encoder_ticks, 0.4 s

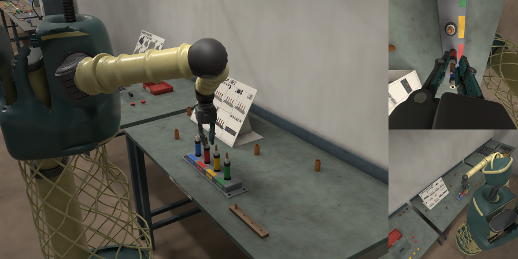R joints 109 40 51 129 85 61 -5, 537 -118 157, 0 0 -100, -100 -2 0, 22. Torso joints 815. Base. Camera 252 -1682 957, 13 89 -43, 98 -17 -5
3287,2499,2633,3521,3013,2738,1990,22,815,0,0,2048

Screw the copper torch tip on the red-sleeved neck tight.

3293,2483,2621,3506,3021,2723,1453,22,818,0,0,2048
